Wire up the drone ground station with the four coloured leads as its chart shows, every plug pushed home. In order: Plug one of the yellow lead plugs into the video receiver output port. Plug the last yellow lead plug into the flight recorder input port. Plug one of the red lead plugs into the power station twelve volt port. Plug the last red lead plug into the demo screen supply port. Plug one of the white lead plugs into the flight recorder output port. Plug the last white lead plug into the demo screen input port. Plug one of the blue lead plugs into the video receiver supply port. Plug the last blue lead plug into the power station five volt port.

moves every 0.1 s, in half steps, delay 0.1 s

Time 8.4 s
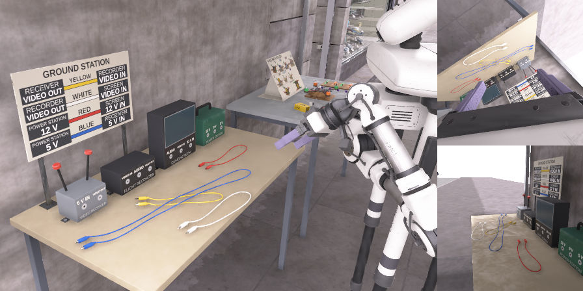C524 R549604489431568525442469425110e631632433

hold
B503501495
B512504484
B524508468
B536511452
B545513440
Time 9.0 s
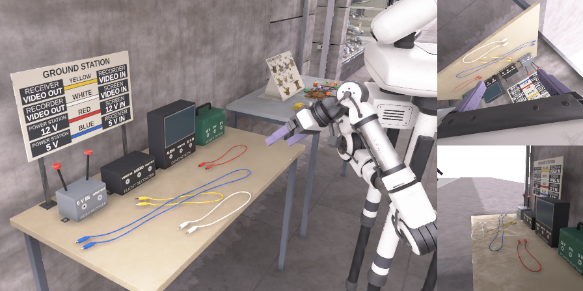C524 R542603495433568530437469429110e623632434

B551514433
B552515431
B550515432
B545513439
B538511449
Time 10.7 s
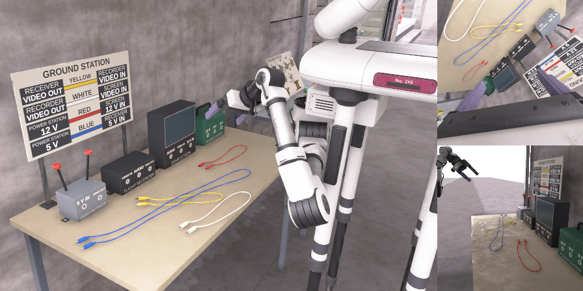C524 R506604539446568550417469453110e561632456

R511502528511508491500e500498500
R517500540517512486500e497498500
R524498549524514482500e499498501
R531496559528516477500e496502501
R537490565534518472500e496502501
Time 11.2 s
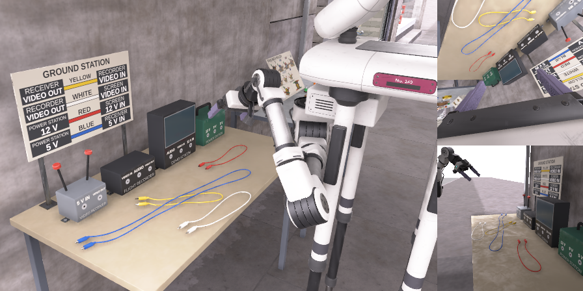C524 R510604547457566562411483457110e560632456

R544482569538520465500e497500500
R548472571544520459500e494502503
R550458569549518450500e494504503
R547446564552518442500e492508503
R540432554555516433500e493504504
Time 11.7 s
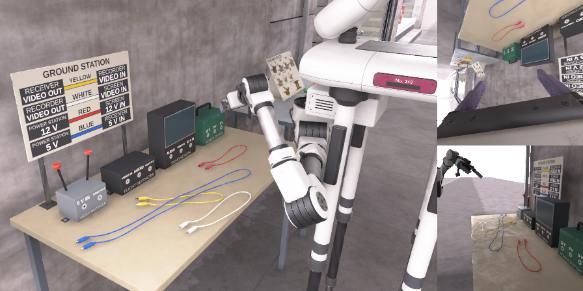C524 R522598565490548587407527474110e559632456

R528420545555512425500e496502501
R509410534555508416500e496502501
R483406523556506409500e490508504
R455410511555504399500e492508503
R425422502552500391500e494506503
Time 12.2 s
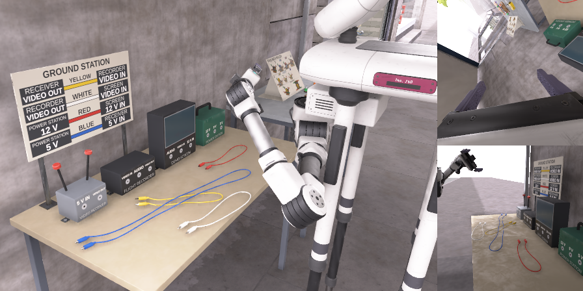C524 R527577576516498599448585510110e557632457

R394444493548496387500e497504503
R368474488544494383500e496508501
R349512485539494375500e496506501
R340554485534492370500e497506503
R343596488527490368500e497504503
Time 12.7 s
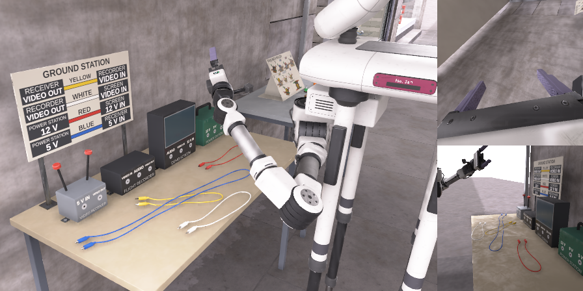C524 R498566575485454588542578547110e555633457

R357640493520488367500e496502501
R380678499512486368500e493494501
R409702503501484374500e490480499
R441694497490478388500
R465674487479474405500
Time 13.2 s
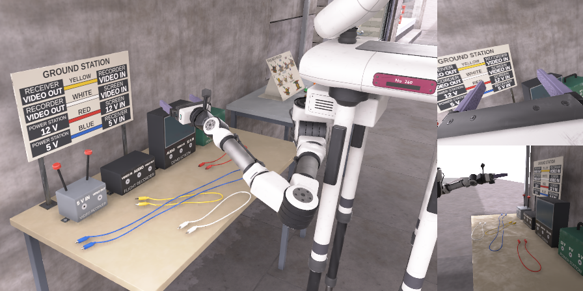C524 R465603574438491578578489561110e554632458

R482650473470470422500e473444501
R490630459467466436500e473438501
R498610448466464446500
R506594441467464453500
R511576435467464459500
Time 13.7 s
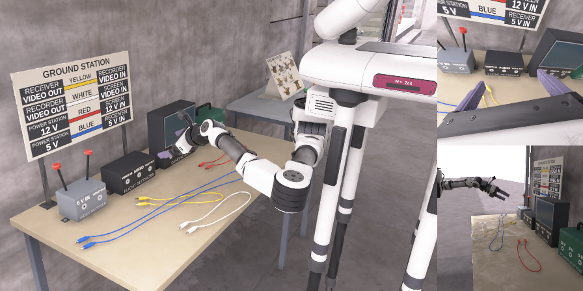C524 R460639567432547557544464582110e547619458

R514562432469464466500
R517548435472466472500
R518536436473468476500
R518526442475472480500
R515518450479476484500
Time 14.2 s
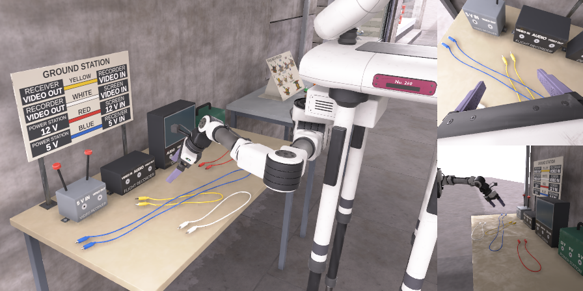C524 R463657549442580515502482598110e542607461

R514512458483478489500
R513506465486482492500e490486507
R508504475489488494500
R506502483493492496500
R503502492496496499500
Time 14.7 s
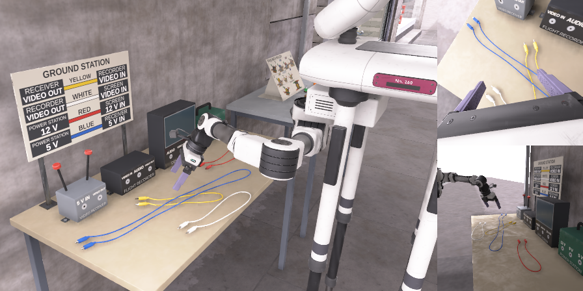C524 R467660538449586493483498599110e540601463

hold
R500500500
hold
hold
R473518513500500500460
R446540528500498500460
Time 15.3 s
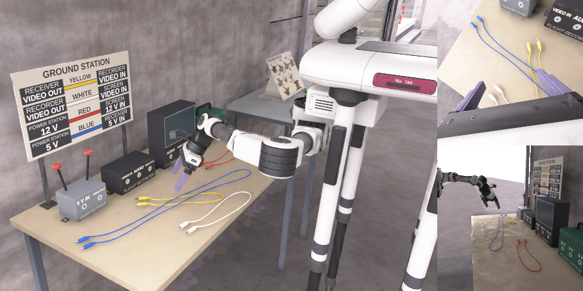C524 R467660537450586491481500598110e540601463

R428556541499498499460e421530543
R419558544e422530547
R418558545e427538551
R419558544501500501460e432540557
R429552540501498501460e444534551
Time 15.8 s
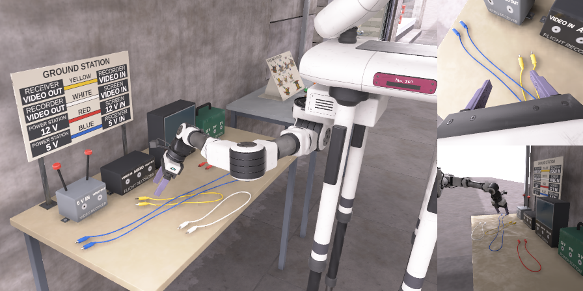C524 R449673547451586490480501598082e521608474

R443540531500498500464
R465524518500500500500
R483514509
R493504504
hold
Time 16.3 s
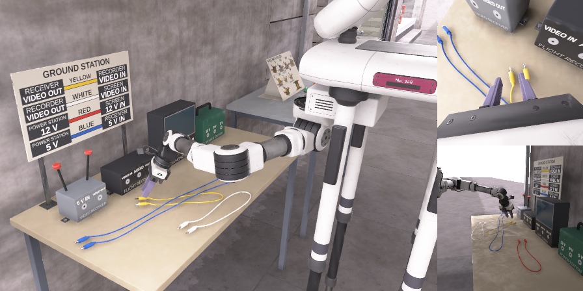C524 R437682553451586489480500598034e512615483

hold
hold
R500522500501502501500
R499542499501504501500
R497552500500504500500e500522500
R497544500
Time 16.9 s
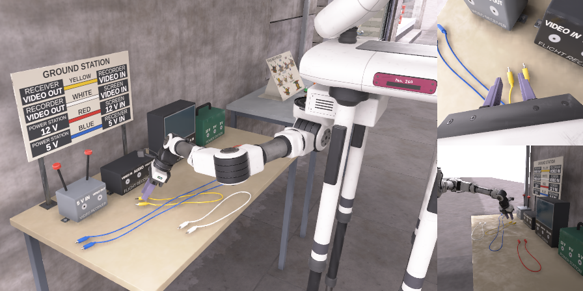C524 R436686554450586491481499598034e512618483

R497532500499502501500
R499520499
hold
hold
R500504500501500499466
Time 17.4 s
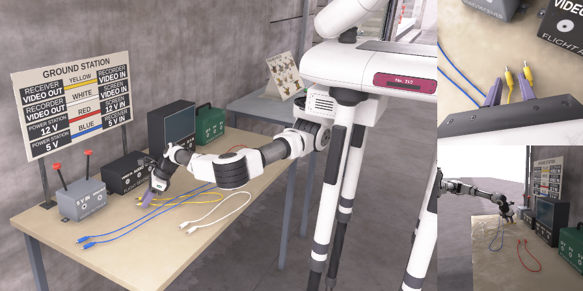C524 R436693554449586491482500598034e511621484

hold
hold
hold
hold
hold
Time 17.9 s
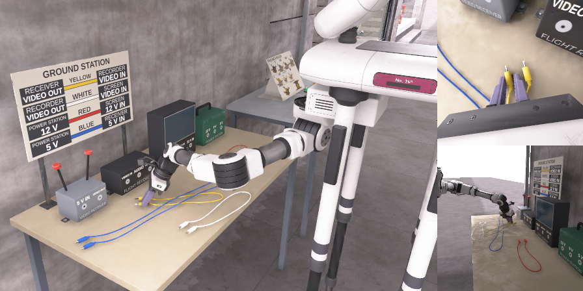C524 R436693554450586492483499598012e511621484

R500498497
R501472496500508500500
R501444493500518500500
R493432479500528500500
R482440462500536500500
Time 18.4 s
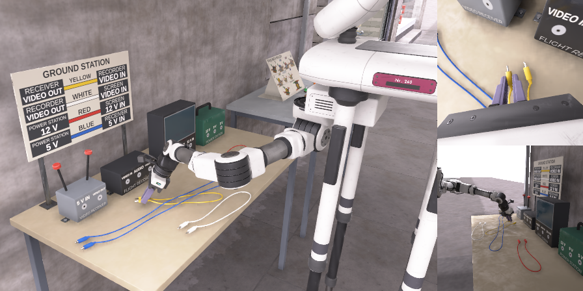C524 R436690553449586494486499599011e514618481

R467462445500540500500e542464460
R459480439500540500500
R450490439499540501500
R445500445500540500500
R435502461500540500500
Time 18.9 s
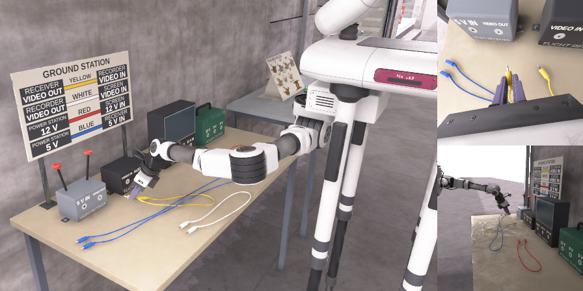C524 R428679540451586512523499597011e522612473

R431508476501538501500
R436514499499532501500
R446516514499524501500
R463512517499514501500
R480506511
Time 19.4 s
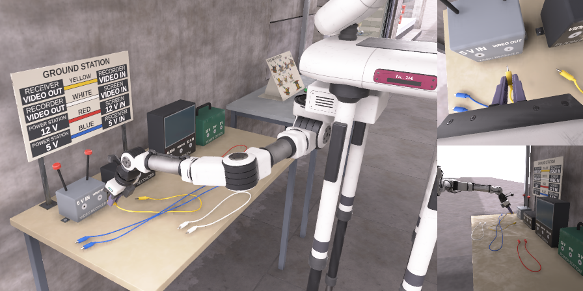C524 R411681536457586527551499586011e516619478

R490502507
hold
R497500500
hold
R500500500
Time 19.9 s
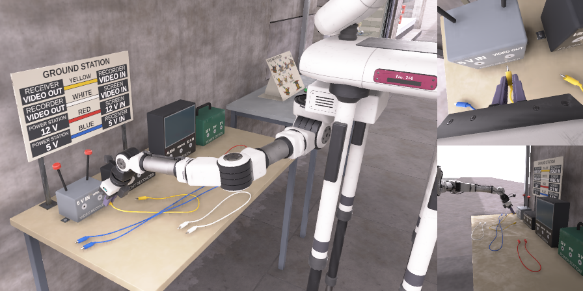C524 R408682538457586528553499585011e514620481

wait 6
R497500511
R494502520
R493502521
R490502516
R487500510
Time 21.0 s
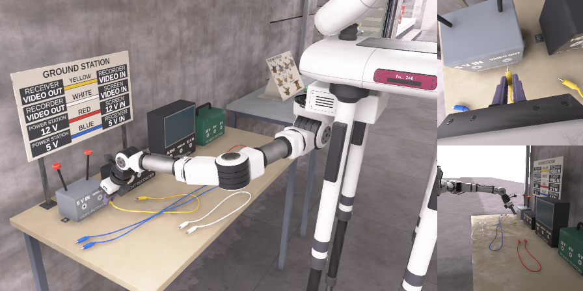C524 R407683541457586528553499585011e512621483

R484500510
R482498513
R480498514
R477500514
R477500514501500501500
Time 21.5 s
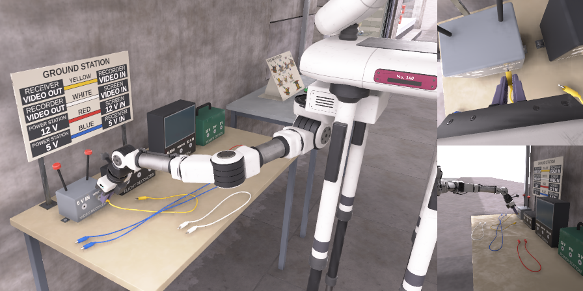C524 R404683543458586527553499585011e509621487

hold
hold
R496500504
R503500500
R504500499e507496490
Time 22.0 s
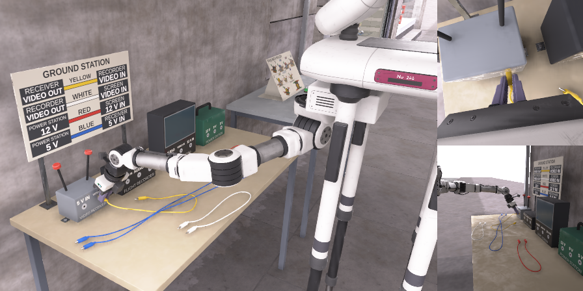C524 R402683544458587527553499585011e508622489

Re501492496
hold
hold
R503498500501500499523
hold
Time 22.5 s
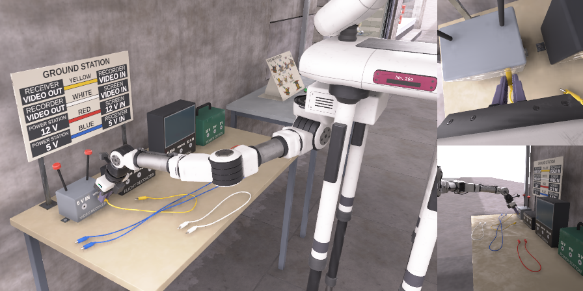C524 R402683544457586528553499585011e508621488

hold
R504498499500502500500
hold
R501500499
R501498499
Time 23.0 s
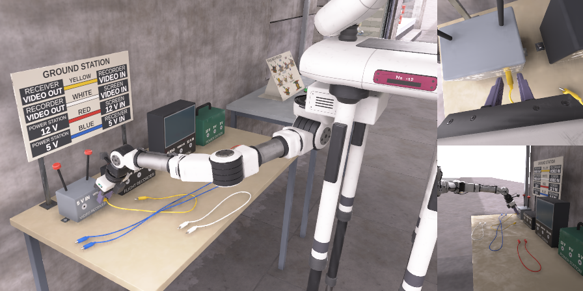C524 R403682544457586528553498585034e509621487

R511476494500496500500
R525454491500490500500
R538458504500478500500
R547480521500470500500
R550498535500466500500
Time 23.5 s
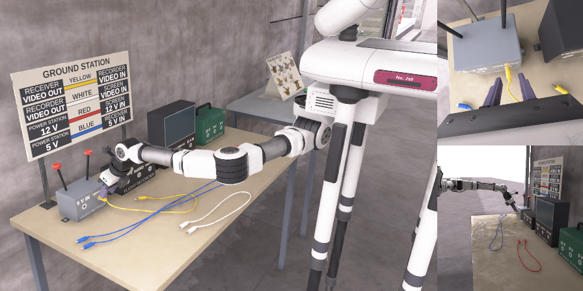C524 R408676543455586525546499589034e512616483

R548506537499464499500e499472501
R550510538499462499500e494476508
R551510539500464500500e489482514
R552512538501464499500
R548506539501464499500
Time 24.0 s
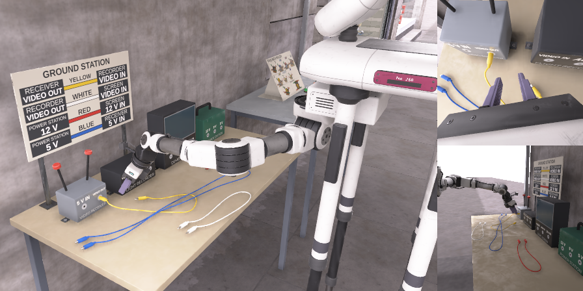C524 R420677552450586510518500598034e512610483

R551512539500464497500
R548512537499464499500
R540516531500468500500e477506528
R528520523500474500500e480508525
R516520513e486506520
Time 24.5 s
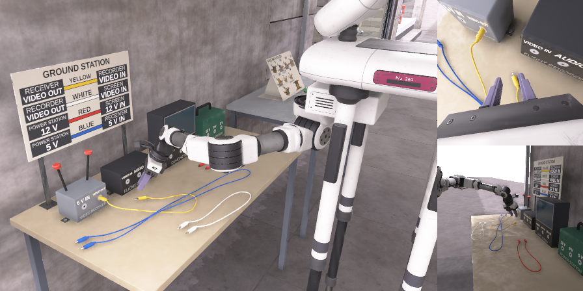C524 R433680562450586492484499599034e507610489

R503514506499494499500
hold
hold
hold
hold
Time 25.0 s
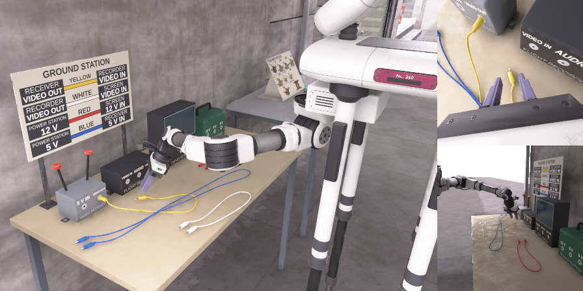C524 R435682564451586488477500597034e505611492

R497522500503498500500
R494544497
R494552497501498499500
R493542499500498500500
R497530500
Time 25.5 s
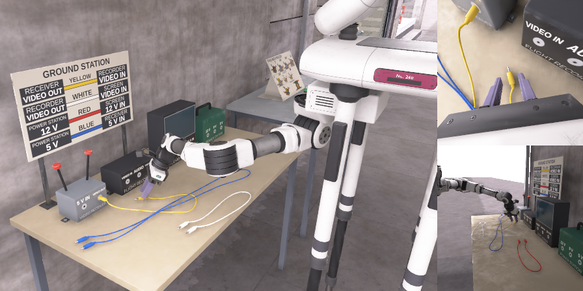C524 R434689563452587489476499597034e505616492

R500520500e499504501
hold
hold
hold
R500504500500500500465
hold
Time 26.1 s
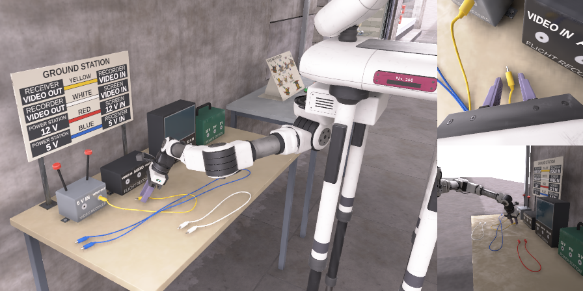C524 R434693563451587489475499597034e504618493

hold
hold
hold
hold
hold
hold
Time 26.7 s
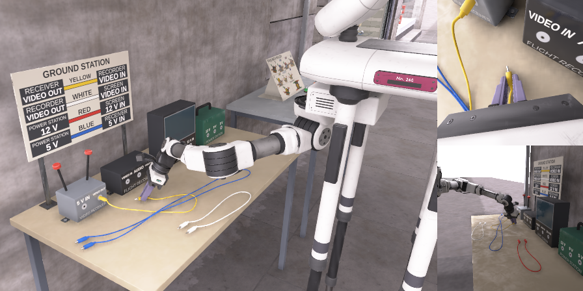C524 R434693563451587488475499597012e504618493

R499502501
R500486503500508500500
R499470504500516500500
R499466501500524500500
R499472504500532500500
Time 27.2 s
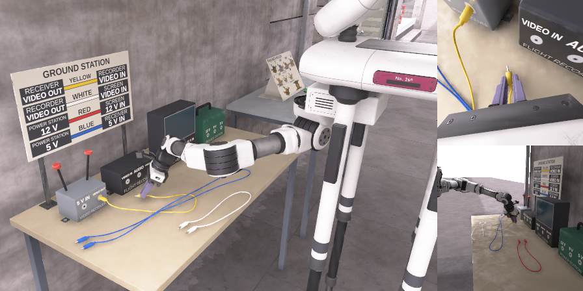C524 R433691564451587491481499598012e505616492

R497478503500536500500
R499478504500538500500e520474475
R500478503500538500500
R500478503500538500500
R497482500500536500500
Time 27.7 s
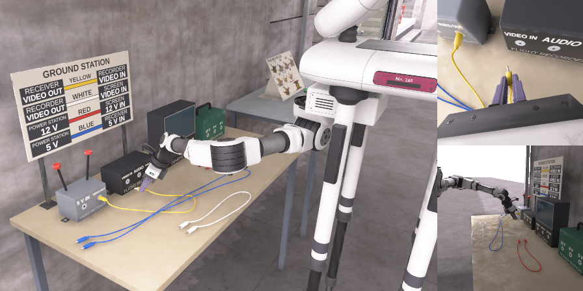C524 R433684565451587508516499599012e509611486

R494484497500536500500
R492490497500536500500e513490487
R487498501501536501500e506494494
R483504509500530500500e497502503
R480506511500522500500
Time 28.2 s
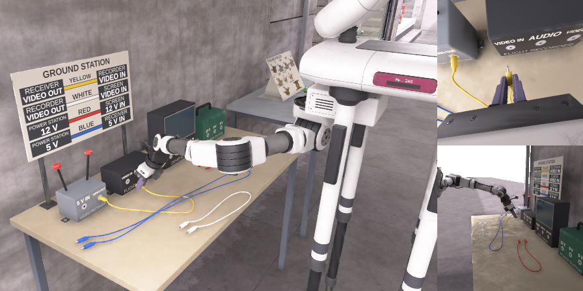C524 R431681565455586524546499589012e513608482

R482508513
R484504510
R490502507
R494502503
hold
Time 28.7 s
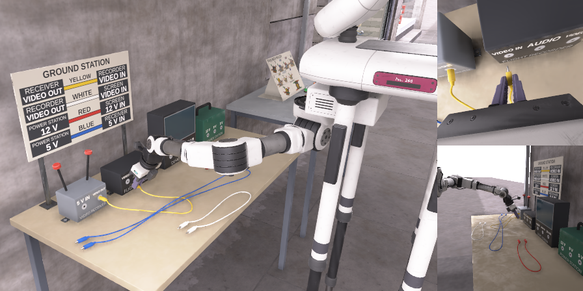C524 R427682567458586527552499585012e510611485

hold
hold
R496500510500502500500
R492500520
R487500521
R487500516
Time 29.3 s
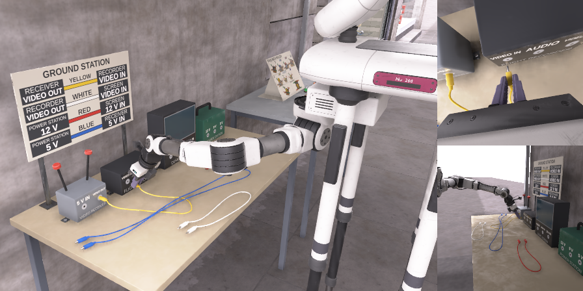C524 R426683570458586528553499585012e509611486

R486500511
R486500511
R483500511
R479500513e486498520
R476500516
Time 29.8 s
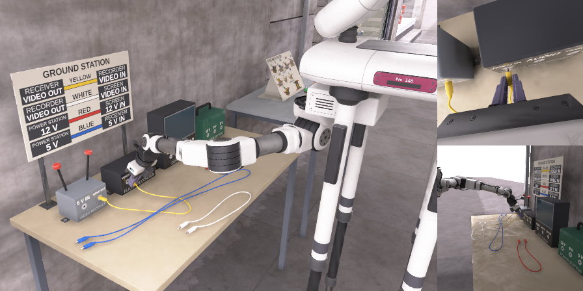C524 R422683573458587527553499585012e506612490

R477500514
R480500511
R483500509503500503500
hold
hold
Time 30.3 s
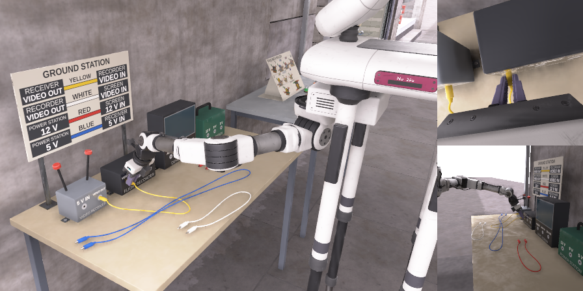C524 R421683574460588527553498585012e504612493

R494500503
R501500499
R503500497
hold
hold
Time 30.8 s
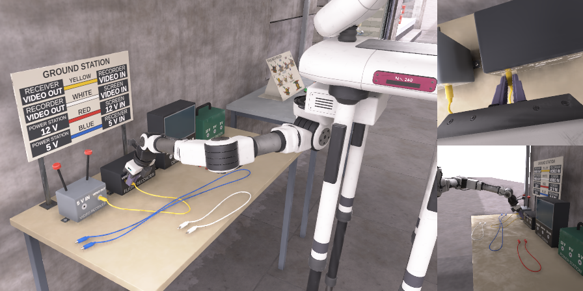C524 R421683574458586528553498585012e505612492

R503498500500500500522
hold
hold
hold
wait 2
R508486497500498500500
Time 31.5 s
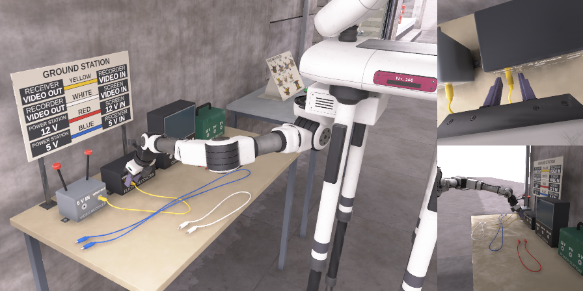C524 R421683573458586528553498585034e505612491

R524456493500492500500e513466484
R541448507500482500500e511454489
R554468534500470500500e494460514
R560496556499462499500e479476535
R560504565499460499500e472486545
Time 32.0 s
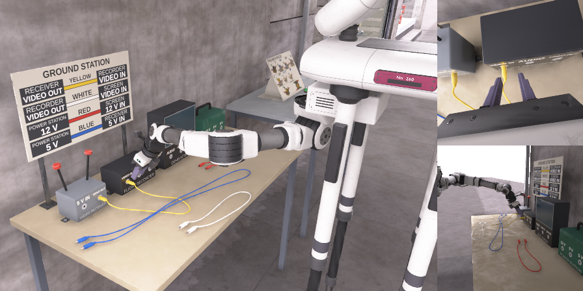C524 R429675575455586522542499591034e507605490

R561504566500458500500e466494557
R561504566500458500500e463500565
R561506566500460500500e463498574
R561506566501460499500
R562506565500458497500
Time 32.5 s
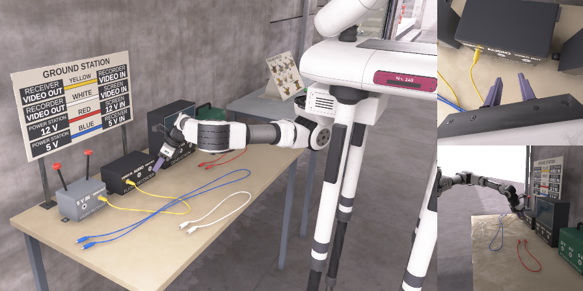C524 R445676592450586504506499600034e498603505

R564506566499458499500e468512595
R564506566500460500500e473510598
R565506565500460500500e479512598
R565506565501458499500e485516600
R564506566499458499500
